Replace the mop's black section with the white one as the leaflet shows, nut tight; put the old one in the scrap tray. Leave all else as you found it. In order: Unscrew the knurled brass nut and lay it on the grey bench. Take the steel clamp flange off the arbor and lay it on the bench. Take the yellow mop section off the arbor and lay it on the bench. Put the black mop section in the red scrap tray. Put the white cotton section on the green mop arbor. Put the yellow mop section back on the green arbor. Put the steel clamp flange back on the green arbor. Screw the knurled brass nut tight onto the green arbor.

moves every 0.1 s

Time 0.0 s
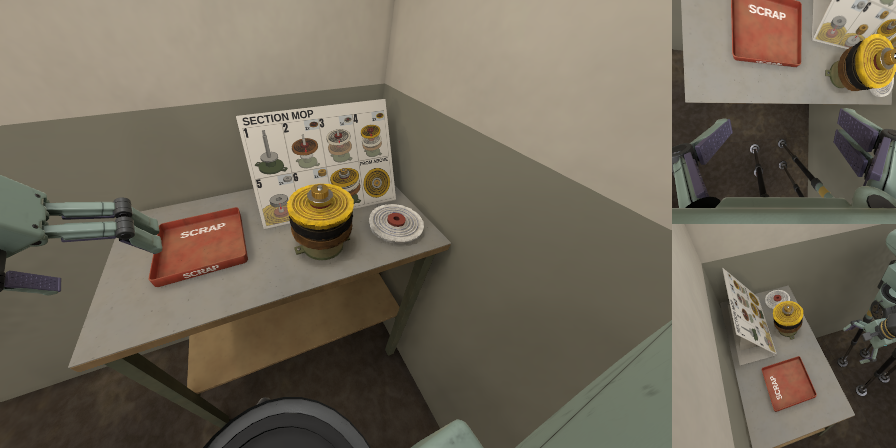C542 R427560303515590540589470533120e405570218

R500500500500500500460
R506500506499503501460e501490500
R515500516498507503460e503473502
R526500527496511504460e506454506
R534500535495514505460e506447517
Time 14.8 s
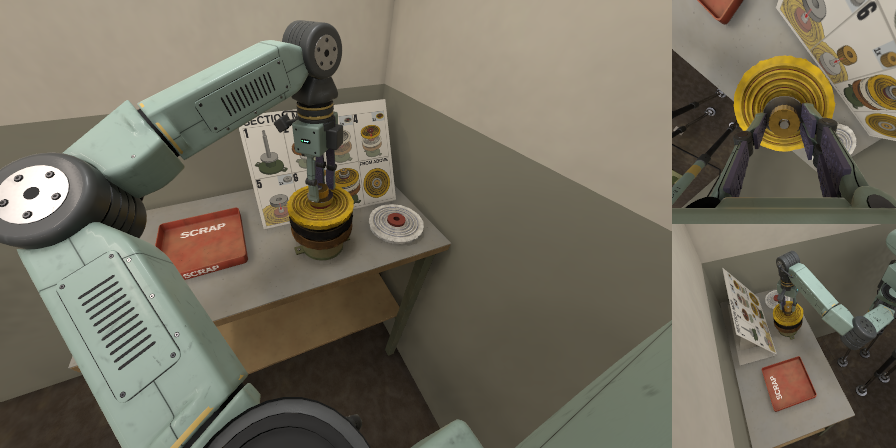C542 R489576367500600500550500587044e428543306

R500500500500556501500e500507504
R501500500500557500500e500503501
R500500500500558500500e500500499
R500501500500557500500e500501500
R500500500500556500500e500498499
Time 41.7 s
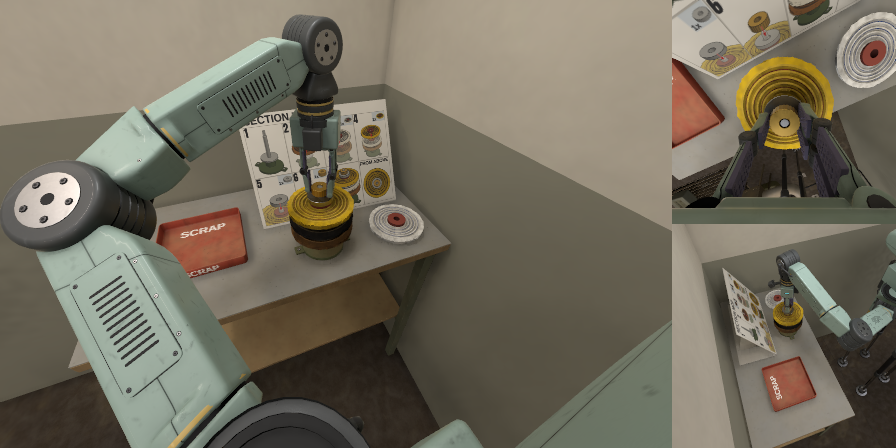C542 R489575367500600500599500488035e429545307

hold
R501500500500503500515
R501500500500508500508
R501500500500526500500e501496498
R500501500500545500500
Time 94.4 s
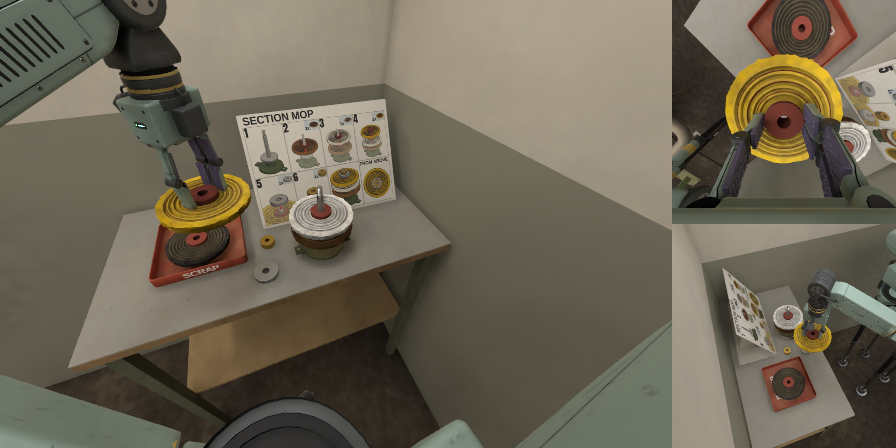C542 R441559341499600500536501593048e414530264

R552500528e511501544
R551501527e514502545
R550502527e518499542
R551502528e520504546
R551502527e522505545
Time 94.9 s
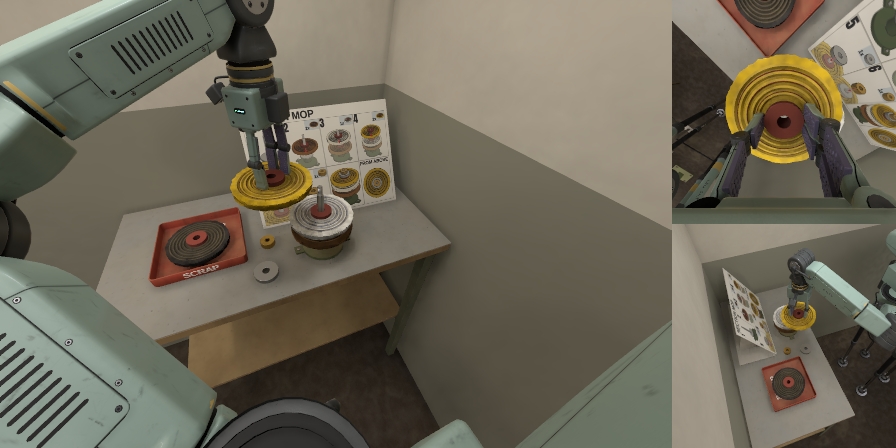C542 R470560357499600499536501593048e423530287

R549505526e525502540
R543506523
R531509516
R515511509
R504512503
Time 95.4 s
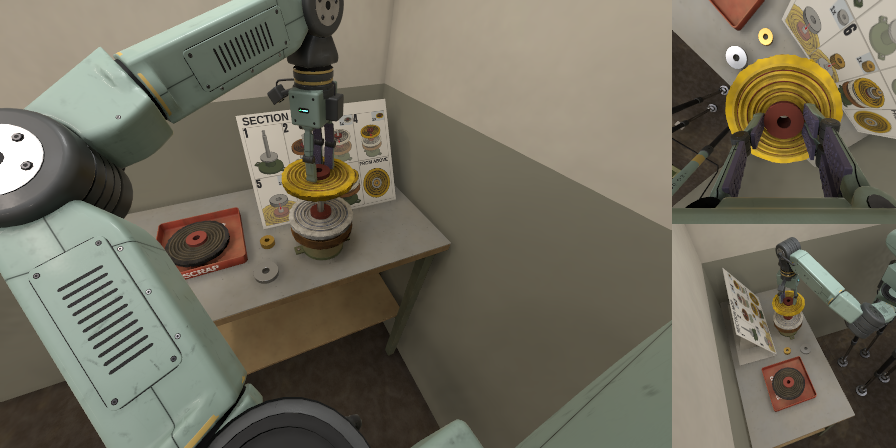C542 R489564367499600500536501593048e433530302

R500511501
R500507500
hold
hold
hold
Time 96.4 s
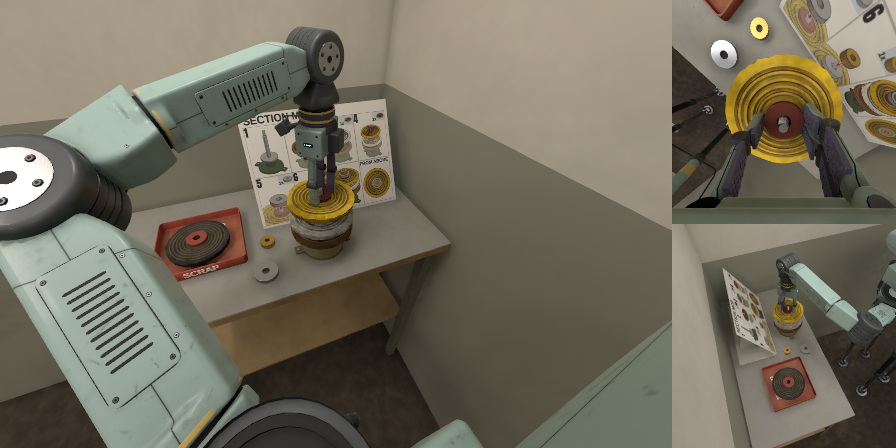C542 R489578367500600500536500593048e429536302

R500516500
R500508500
hold
hold
R500501500500500500524
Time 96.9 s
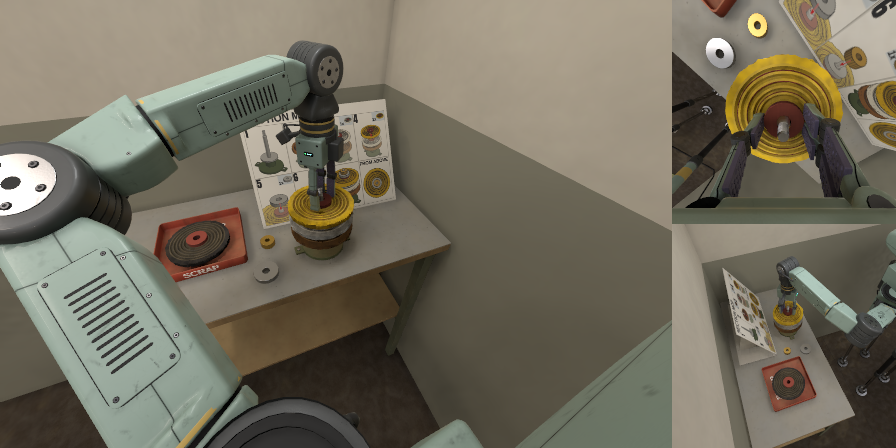C542 R489582367500600500536500593048e428537302

hold
hold
hold
R500500500
hold
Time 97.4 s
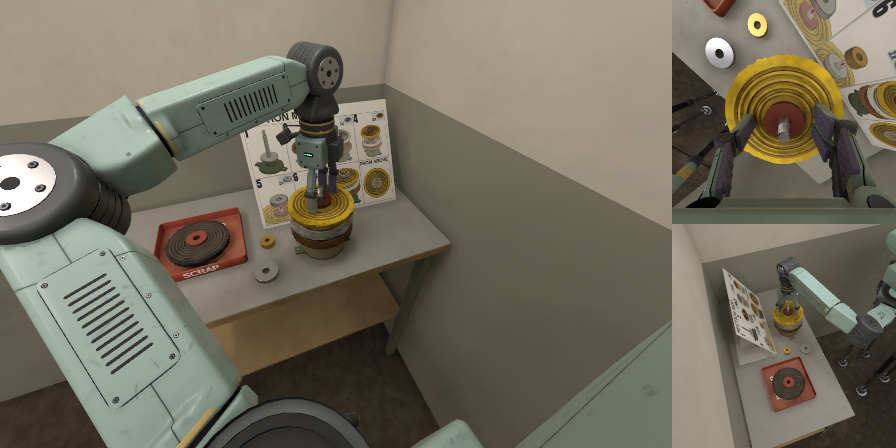C542 R489582367500600500536500593072e428537302

R500493500
R500481500
R498470498
R494467495e503490495
R484472489
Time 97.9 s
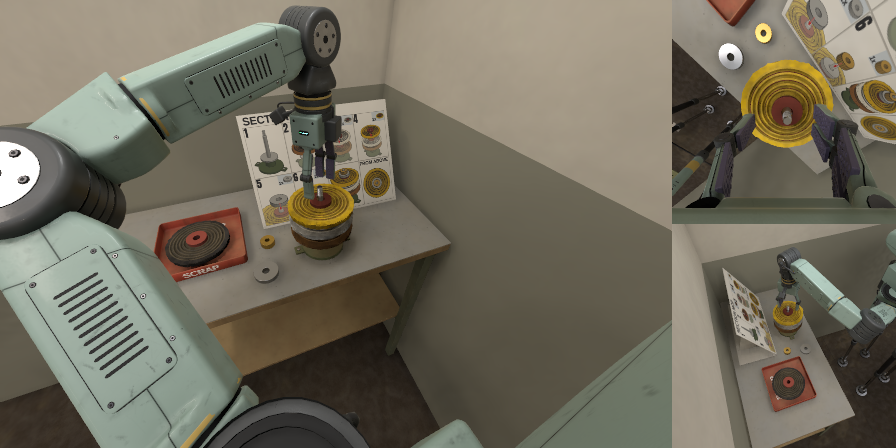C542 R487570366500600500536500593072e430533301

R471480479
R461488472
R456495468
R458507469
R461521472e472520465
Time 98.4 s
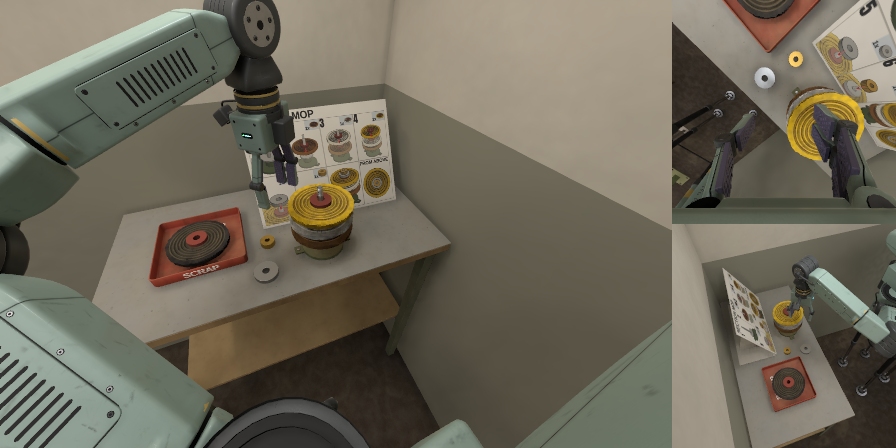C542 R467568351500600501536499593072e418534283

R468533477
R476544483
R484549488
R489554492
R493553495
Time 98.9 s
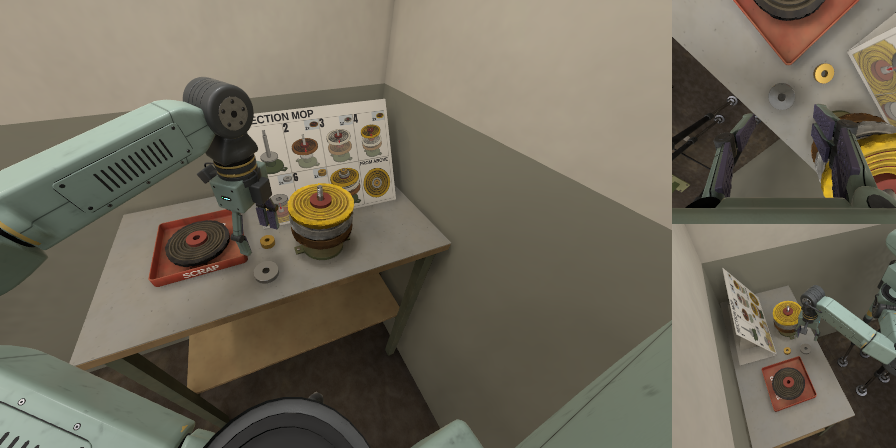C542 R457589344500600500536500593072e407547272

R496552497e490527496
R498544499e493524500
R499532499
R500517500
R500507500
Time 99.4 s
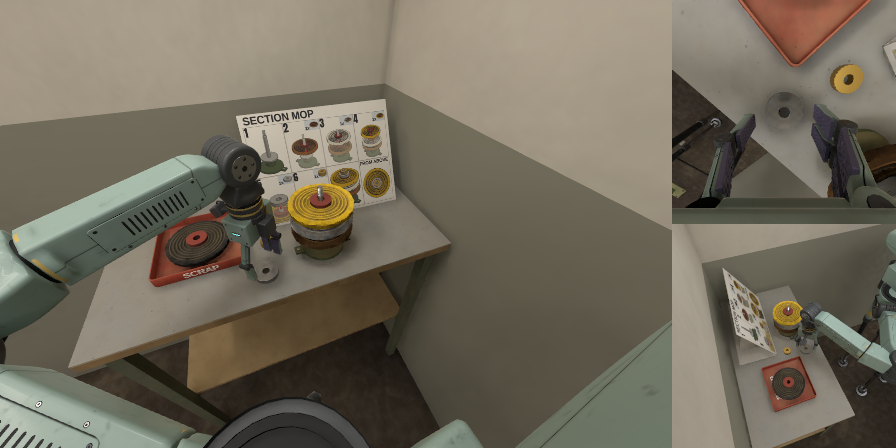C542 R456610344500600500536500593072e404557271

hold
hold
hold
R500509499
R500518499
R500521500
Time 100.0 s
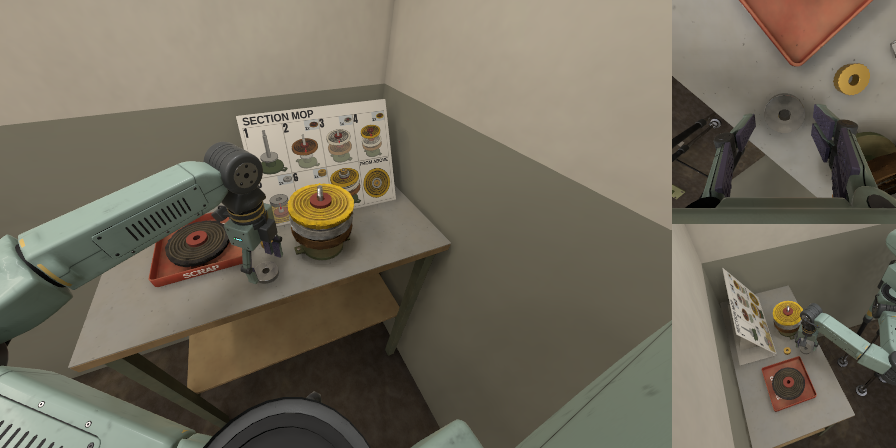C542 R456612343500600500536500593072e403559270

R500516500
R500509500
hold
hold
hold
R500500500500500500477
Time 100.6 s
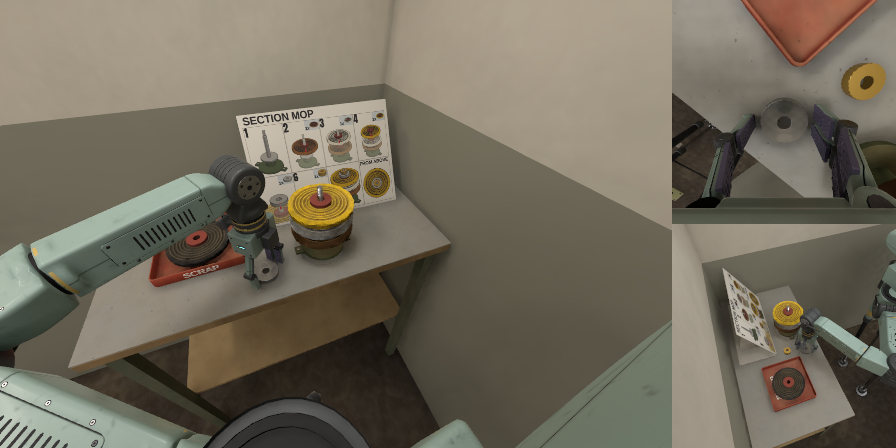C542 R456618343500600500536500593072e403561270

hold
hold
hold
hold
hold
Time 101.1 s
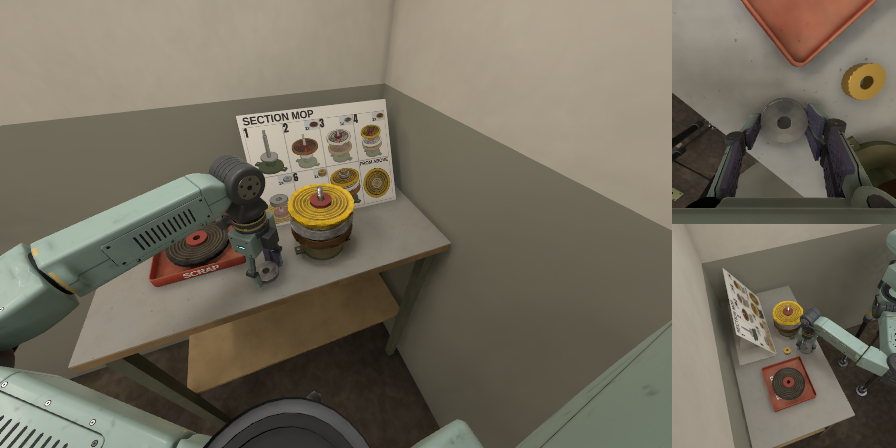C542 R456618343500600500536500593056e403561270

hold
hold
R500493500500500500490
R500481500
R500473500
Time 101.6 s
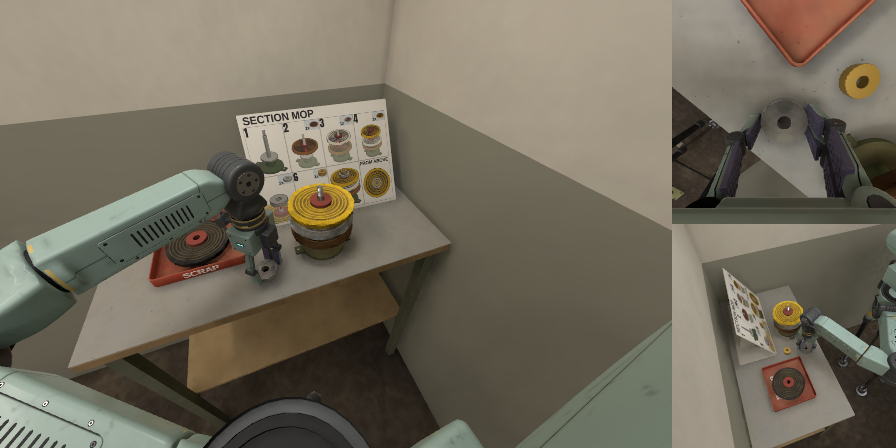C542 R456614343500600500536500593056e403559270

R500473500
R500480500
R500490500
hold
hold
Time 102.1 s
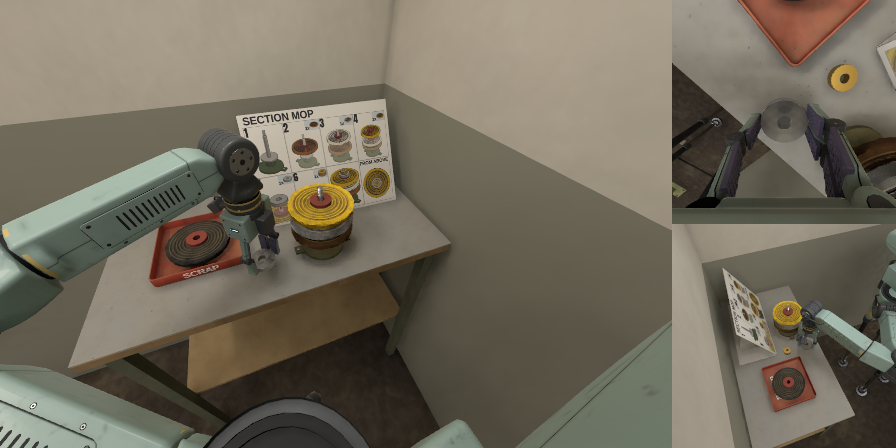C542 R456606343500600500536500593056e404555270

R500487500
R500473500
R501459501500497500500e506483503
R503452502500495500500
R505447504500494500500
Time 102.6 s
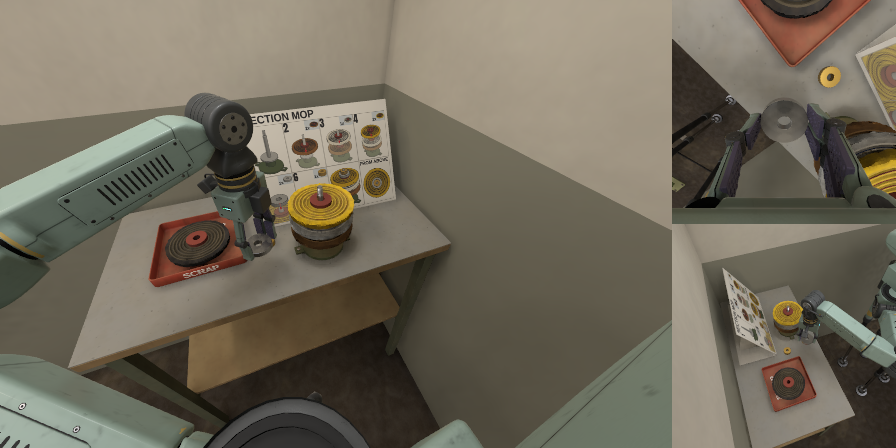C542 R456594344500600500533500594056e406549271

R509448506500494500500
R515452511500494500500
R521456516500494500500
R530466522500494500500
R537477526500494500500e526481535
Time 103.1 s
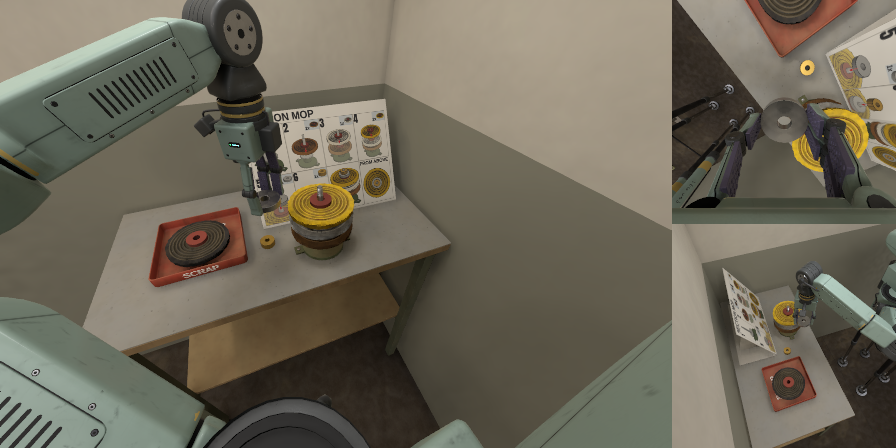C542 R466568350500600500522500598056e416534279

R542489530500494500500e525494543
R541498530500495500500e524505545
R539505529501495500500e524505539
R534509525501495500500
R522512515501496500500
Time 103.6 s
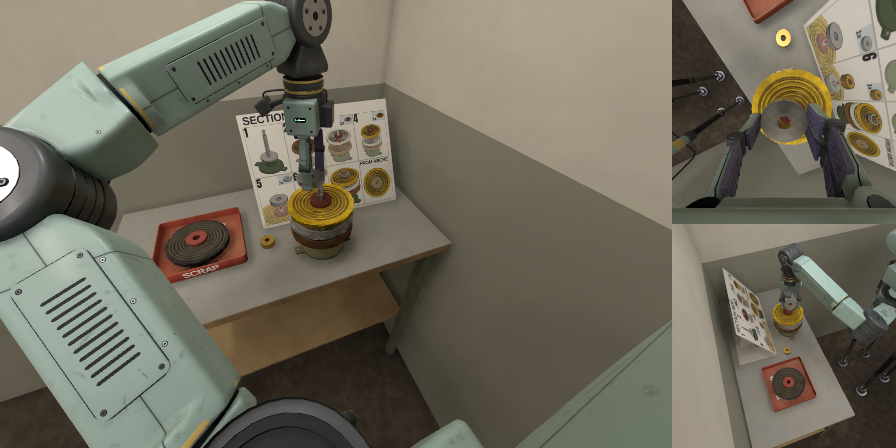C542 R486566365500600499512501599056e430532300

R510513507
R502513502
R500511501
hold
R499502500
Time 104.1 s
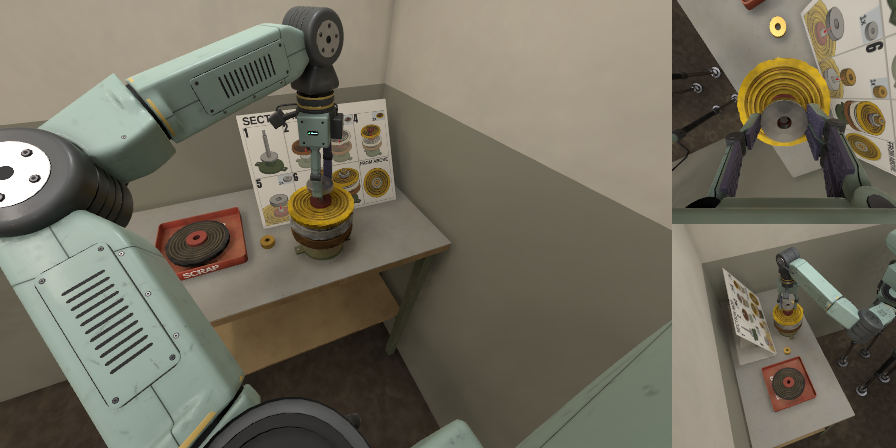C542 R489572367500600500511500599056e430534302

hold
hold
R500509500
R500518499
R500519500
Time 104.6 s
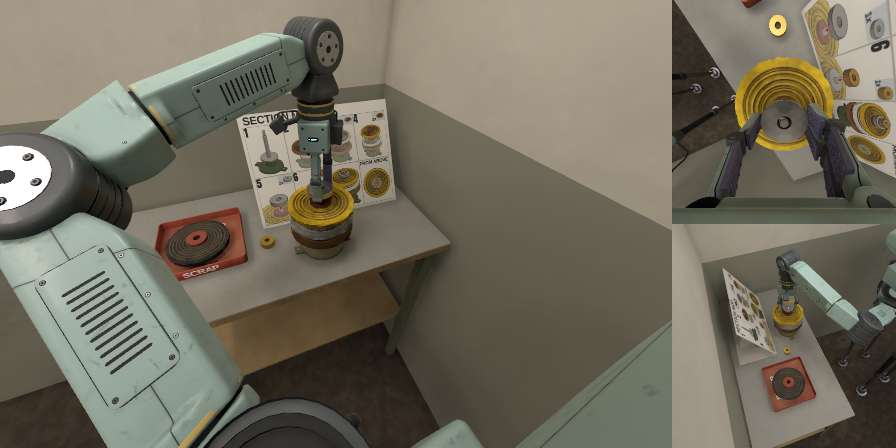C542 R489575367500600500511500599056e429536302

R500512500
R500505500
R500502500
hold
hold
R500501500500500500514
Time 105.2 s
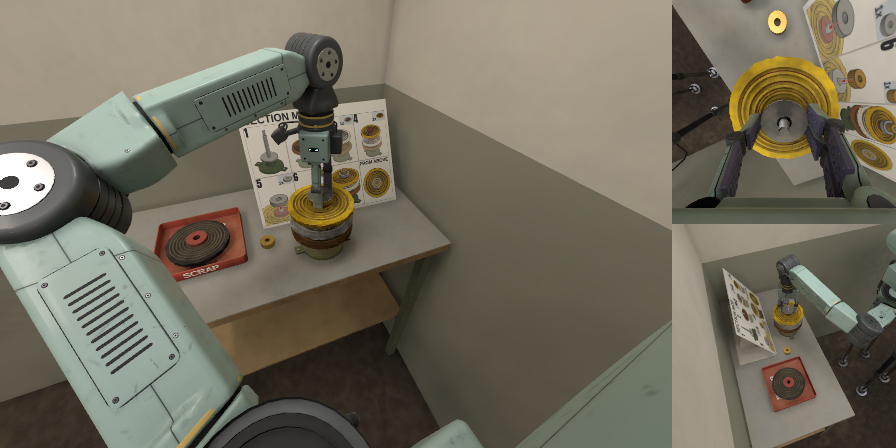C542 R489580367500600500511500599056e429537302

R500501500500500500512
hold
hold
hold
hold
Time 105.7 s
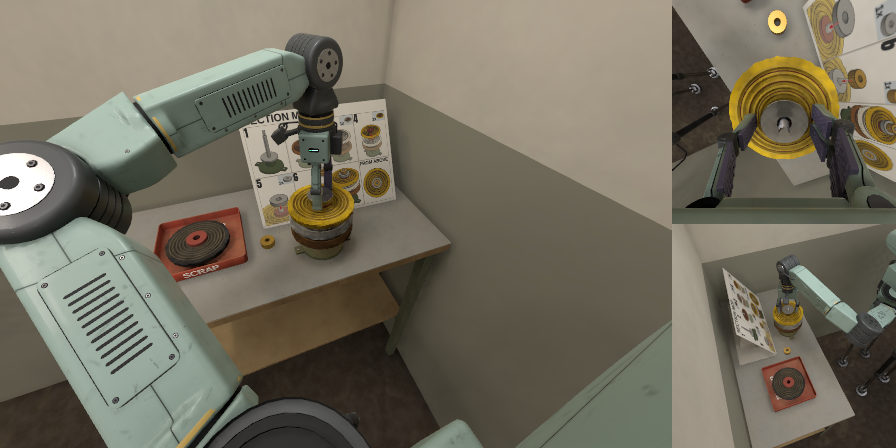C542 R489580367500600500510500599068e429537302

R500493500
R500480500
R495471500500499500500
R484469500500497500500
R468477500500495500500e492496488
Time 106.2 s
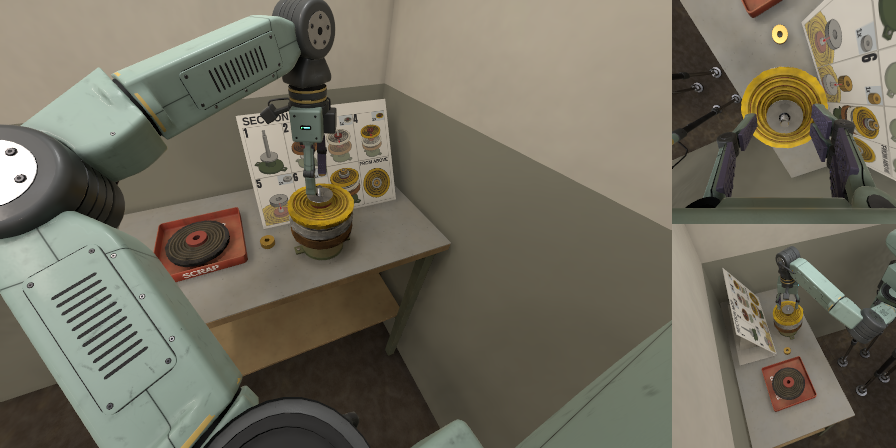C542 R484568367500600500508500600068e430533301

R454485500500495500500
R446498500500494500500
R446511501500494500500
R454526501500494500500
R464540500500493501500
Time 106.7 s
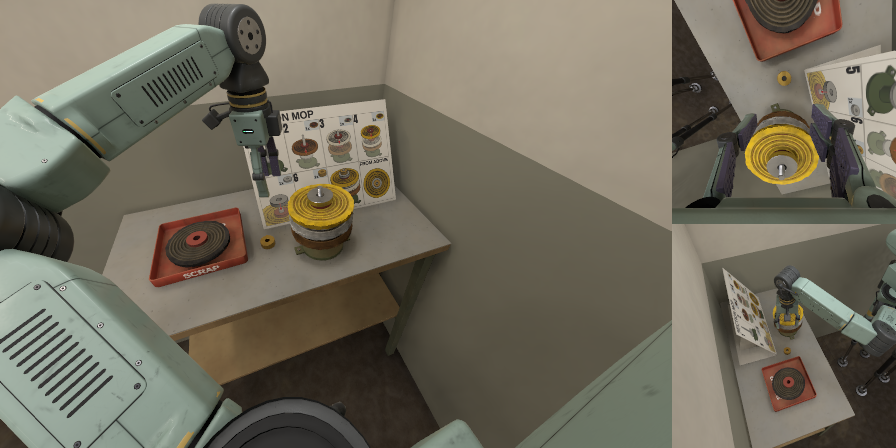C542 R459574367501600500497500600068e420537291

R475549500500493501500
R484555500500494500500e484527494
R490556500500494500500e486528496
R495555500500494500500
R497547500500495500500
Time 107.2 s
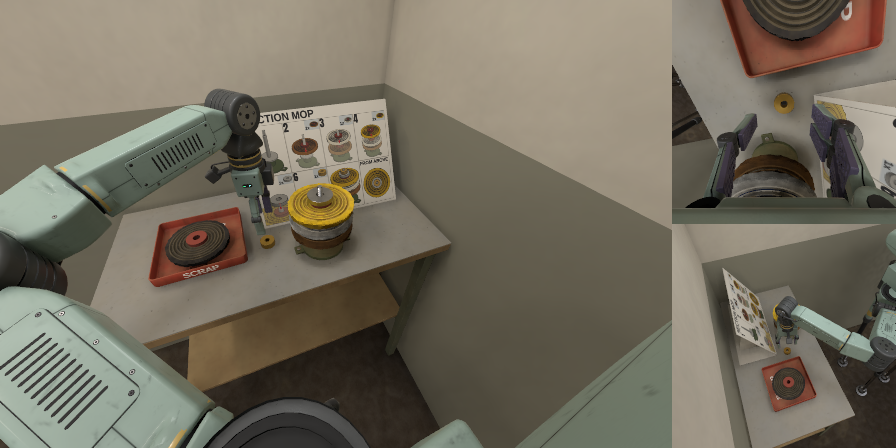C542 R453602367500600500486500599068e412550287

R499533500
R500519500
hold
hold
hold
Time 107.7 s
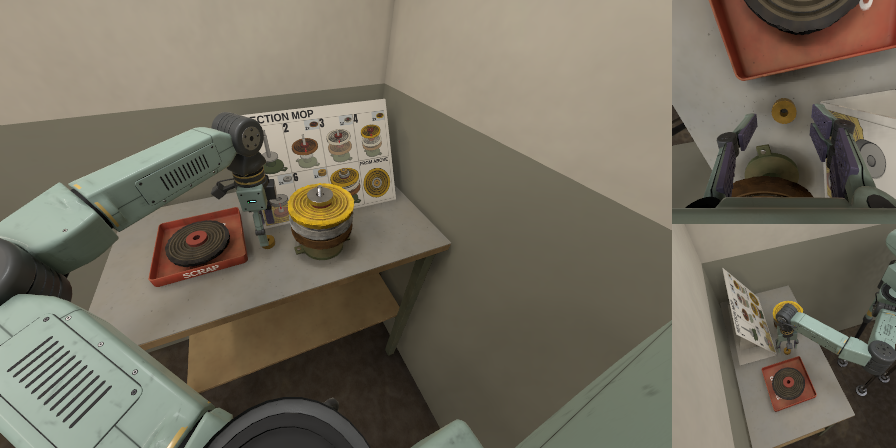C542 R452609367500600500485500599068e411554287

R500500500
R500501500500500500482
R500507500
R500514500
R500517500
R500515500
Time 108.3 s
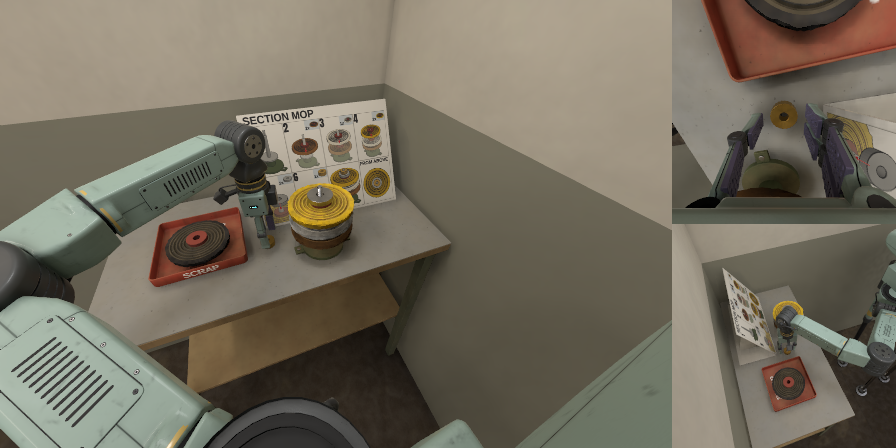C542 R452613367500600500485500599050e410556287

R500512500
R500511500
R500507500
hold
hold
R500500500500500500478
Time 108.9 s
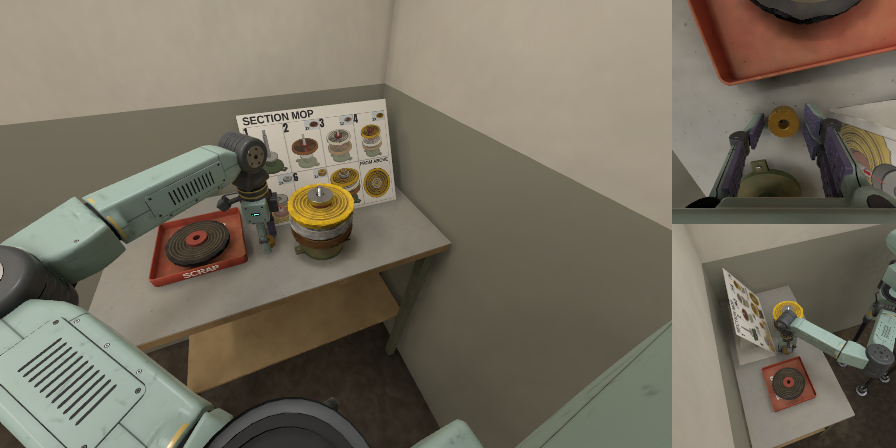C542 R452618367500600500485500599050e410558288

hold
hold
hold
hold
hold
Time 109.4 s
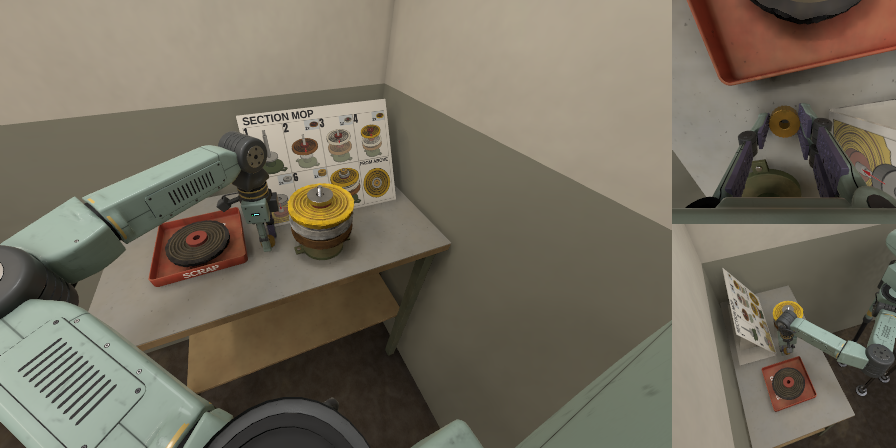C542 R452618367500600500485500599036e410558288

hold
hold
R500498500500500500490
R500488500
R500476500
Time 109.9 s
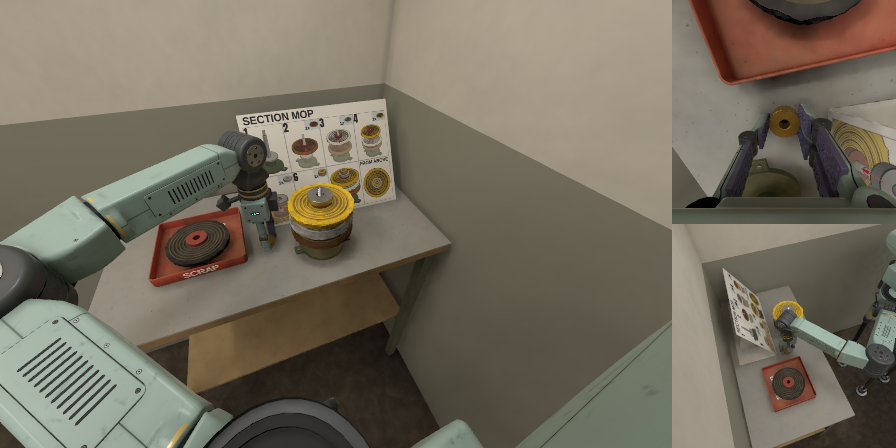C542 R452616367500600500485500599036e410557287

R501472500
R500475500
R500485500
hold
hold
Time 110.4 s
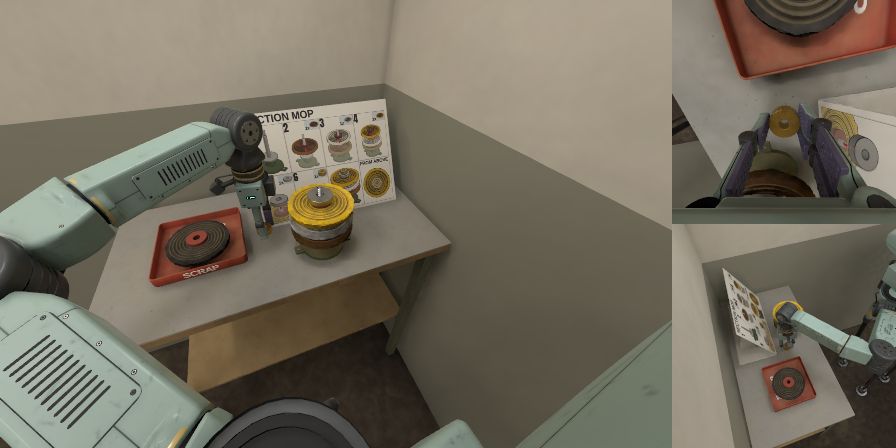C542 R452606367500600500485500599035e411552287

hold
R500486500
R500470500500499500500e504489500
R502454500500497501500e508481502
R504445500500494500500
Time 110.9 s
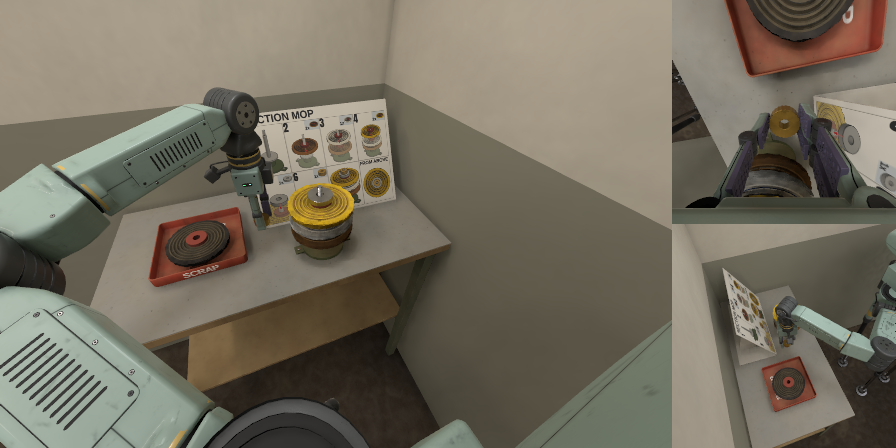C542 R453596367500600500483500599035e413548287

R509442500500493500500
R514444499500494500500
R525448500500494500500
R535456500500494500500
R546473500500494501500
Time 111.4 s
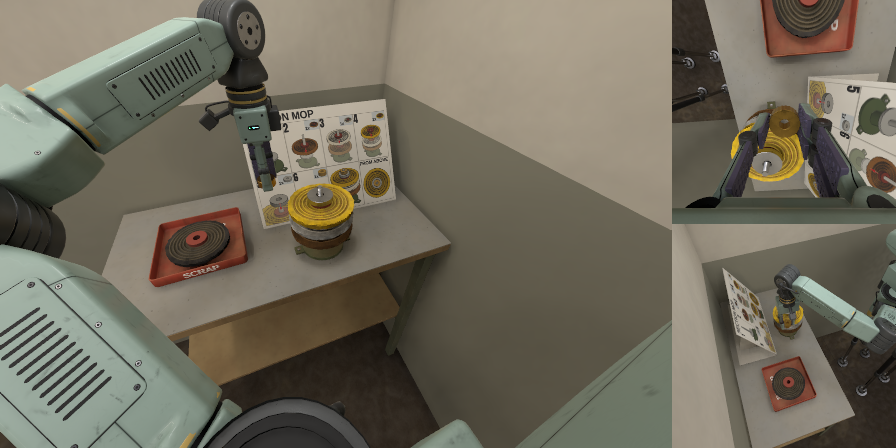C542 R463568367500600500472500596035e422533291

R553488500500494500500
R555501500500493500500e519495520
R549508500500494500500e513508525
R535512500500496499500e507513521
R518513500500498499500
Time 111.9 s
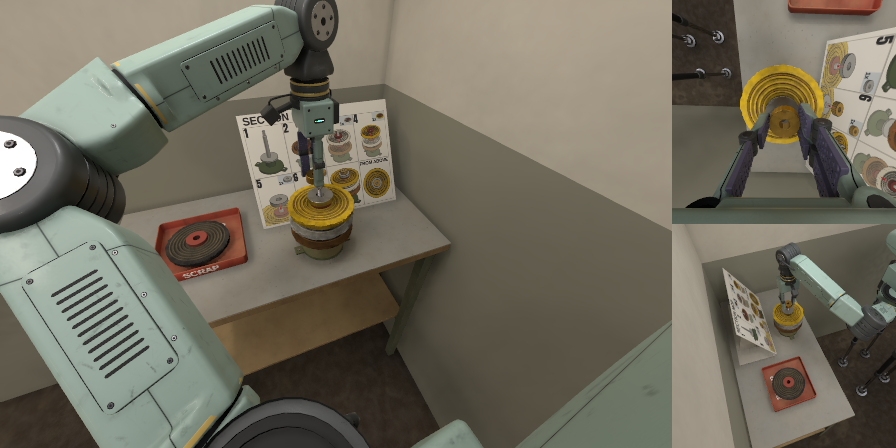C542 R488568367499600500462500592035e431532301

R504509500
hold
hold
hold
R500500499
R500502499
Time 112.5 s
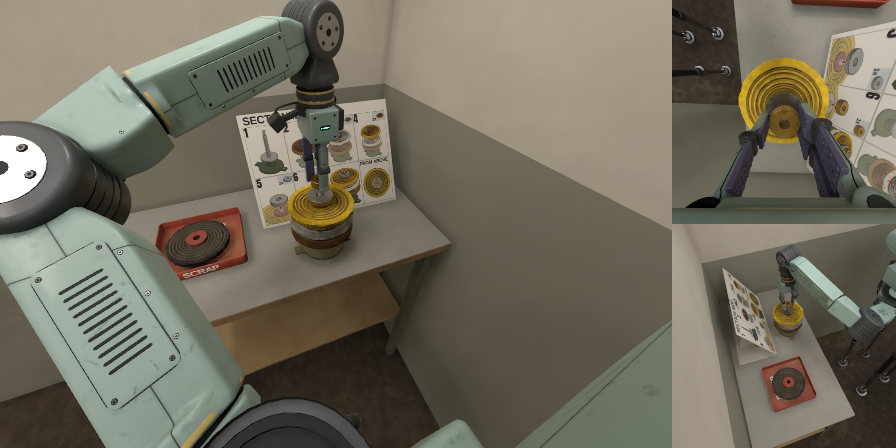C542 R489570367500600500461500592035e431533302

R500504499
R499506500
hold
hold
hold
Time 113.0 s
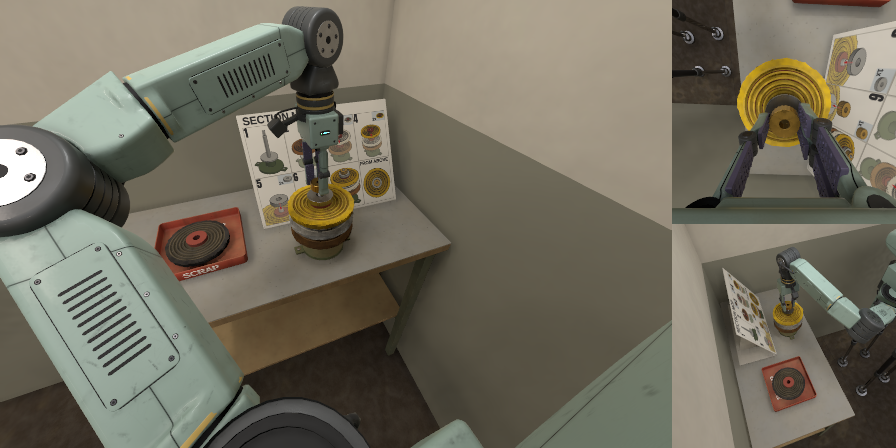C542 R489572367500600500461500592035e430533301

R500503500
R500506500
R500508500
R500506500500503500500
R500504500500522500500
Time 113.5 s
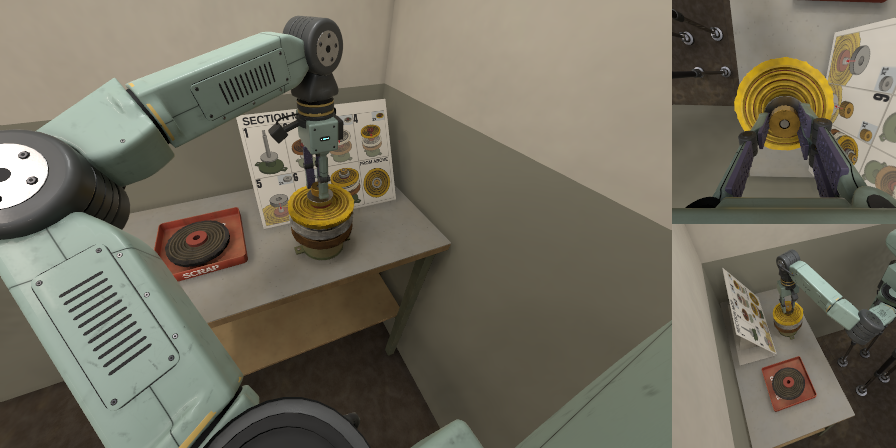C542 R489575367500600500463500593035e430534302

R500502500500544500500
R500502500500556500500e495522511
R500502500500557500500
R500502500500556500500
R500502500500558500500e499512506
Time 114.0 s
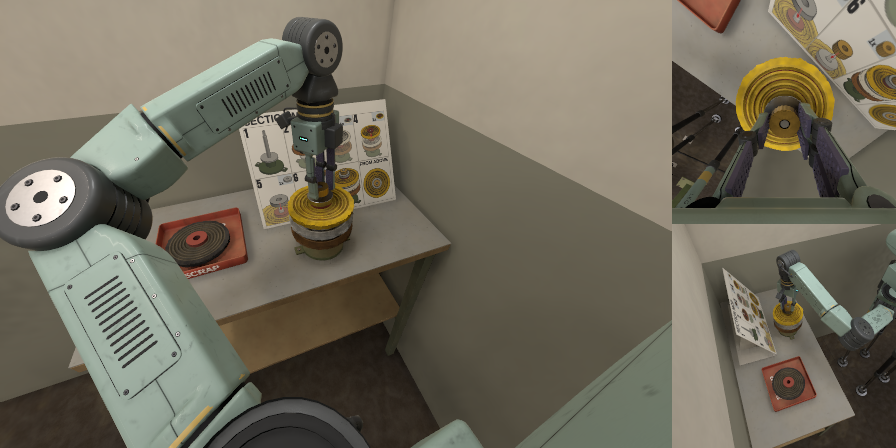C542 R489575367500600500558500582035e428543307

R500502500500558500500e499507503
R500502500500557500500e499501499
R500502500500558500500e499500499
R500502500500558500500e499504501
R500502500500558500500e499502500
